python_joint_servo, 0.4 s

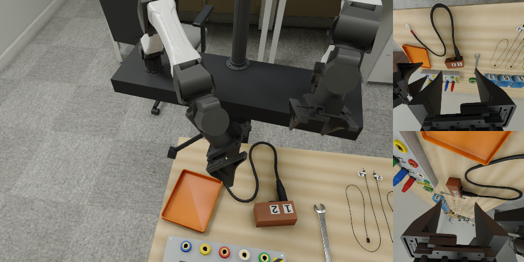R joints 40 41 67 36 64 -51, 469 93 126, 13 67 -73, -97 -7 -24, 75. L joints 7 -8 107 59 89 19, 343 248 203, 37 -7 -93, -18 97 -14, 75. Camera 854 154 754, -60 -23 -77, -31 95 -4
right.servo_j([0.690, 0.718, 1.172, 0.624, 1.123, -0.898])
right.gripper.move(0.075)
left.servo_j([0.118, -0.140, 1.859, 1.037, 1.547, 0.334])
left.gripper.move(0.075)

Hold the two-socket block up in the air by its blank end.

right.servo_j([0.723, 0.920, 0.954, 0.611, 1.058, -1.026])
left.servo_j([0.128, -0.175, 1.894, 0.990, 1.547, 0.360])
